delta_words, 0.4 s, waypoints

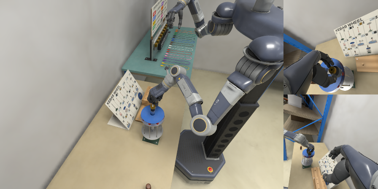R 201 381 993, -3 91 -42, -82 -26 -50, 56, tips 15 11 124, 24 82 125, 7 82 126, -10 40 66, -21 39 60. L 62 697 647, 0 100 0, 98 0 19, 31, tips 15 -24 124, 24 -70 126, 7 -70 125, -10 -40 66, -21 -39 60. Base. Camera 1753, -3 71 71, 100 4 0

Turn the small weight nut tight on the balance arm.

R right 0 tipaway 0t500500500i500500500m500500500r500500499l500500500 L down 1 near 1 tipaway 0 close 8t500496500i500506499m500505500r500500500l500499500
